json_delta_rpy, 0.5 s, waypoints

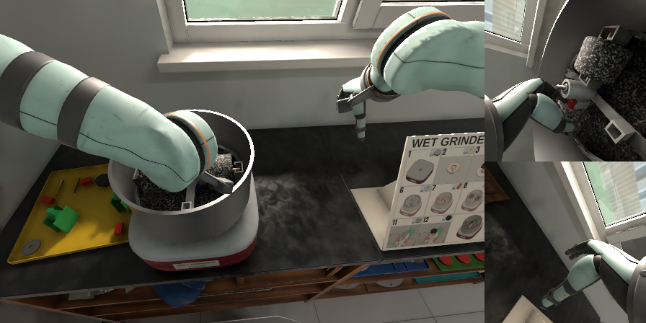R 489 -271 291, 1 -27 -96, 100 -1 1, 81, tips 13 -11 103, 18 89 104, 3 89 105. L 422 104 227, 2 39 -92, -100 1 -2, 24, tips 13 -14 104, 11 -66 104, 5 -37 62. Base. Camera 153 -10 561, 66 -6 -75, -8 -100 1

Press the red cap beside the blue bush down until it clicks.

{"right": {"position": {"x": 4.1, "y": 0.8, "z": -1.6}, "rotation": {"roll": -0.1, "pitch": 0.2, "yaw": 0.1}, "thumb": {"thumb_x": 0.1, "thumb_y": -0.1, "thumb_z": 0.0}, "index": {"index_x": 0.1, "index_y": 0.0, "index_z": 0.0}, "middle": {"middle_x": -0.1, "middle_y": 0.0, "middle_z": -0.1}}, "left": {"position": {"x": 4.7, "y": 1.6, "z": -3.7}, "rotation": {"roll": 0.1, "pitch": -0.7, "yaw": -0.1}, "grip": 0.32, "thumb": {"thumb_x": 0.0, "thumb_y": 2.0, "thumb_z": 0.0}, "index": {"index_x": 3.0, "index_y": 1.1, "index_z": 1.0}, "middle": {"middle_x": 0.0, "middle_y": 0.0, "middle_z": -0.4}}, "base": {"forward": -0.3, "left": -0.5, "turn_left": 0.0}}
